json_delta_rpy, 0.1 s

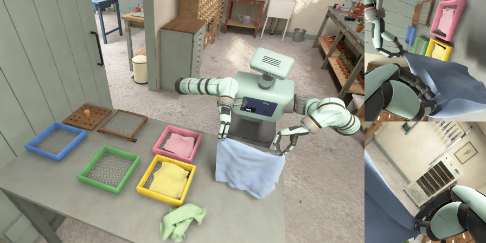R 649 -144 306, 35 0 -94, 93 10 35, 0, tips 14 36 103, 18 47 105, 3 45 104. L 649 75 306, 45 0 -90, 6 100 3, 0, tips 14 -34 103, 18 -46 105, 3 -46 104. Base. Camera 1267 -119 858, -74 -22 -63, -32 94 4

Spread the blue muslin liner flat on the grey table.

{"right": {"position": {"x": 8.6, "y": 3.4, "z": -2.8}, "rotation": {"roll": 0.2, "pitch": -0.4, "yaw": 0.0}}, "left": {"position": {"x": 8.7, "y": 4.0, "z": -2.5}, "rotation": {"roll": 0.8, "pitch": -0.8, "yaw": -1.1}}}
